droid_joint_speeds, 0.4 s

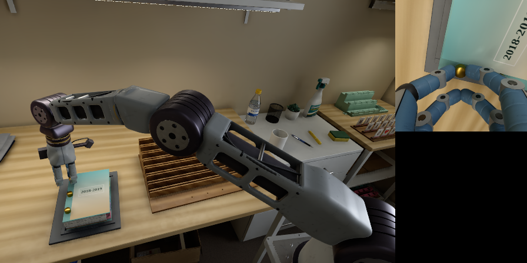R joints 31 65 44 6 68 -150, 977 -381 874, 10 6 -99, -45 89 1, 10, tips 19 -14 146, 18 13 146, -18 4 146, -18 -6 146. Torso joints 387. Base. Camera 693 164 1458, -19 -79 -58, -98 16 10

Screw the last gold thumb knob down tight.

[-0.04, -0.05, 0.11, -0.26, -0.19, 2.27, 1.00, 0.000, 0.000, 0.000, 0.000, 0.000, 0.000, 0.000, 0.000, 0.000, 0.000, 0.000, 0.000, 0.000, 0.000, 0.000, 0.000]
